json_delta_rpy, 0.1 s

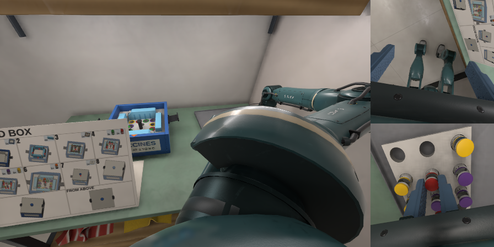R 30 -722 852, -2 -1 -100, 70 -72 0, 19. L 469 103 1190, 0 0 -100, 0 -100 0, 110. Base. Head -59 38. Camera 74 -74 1311, 41 -68 -61, -86 -51 0

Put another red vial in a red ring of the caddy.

{"right": {"position": {"x": 0.0, "y": 0.0, "z": 12.0}, "grip": 0.10}}
